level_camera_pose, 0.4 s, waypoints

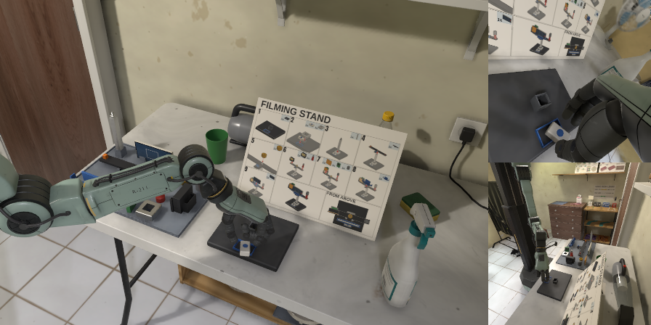R 14 790 704, -4 99 -11, 99 6 10, 36, tips 19 29 149, 31 84 150, 8 83 150, -13 49 79. Camera 862, 1 62 79, 100 -2 0
R504697426496599489599506510036t500500500i500500500m500500500r500500500

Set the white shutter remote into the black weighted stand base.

R504701425494599488600506497035
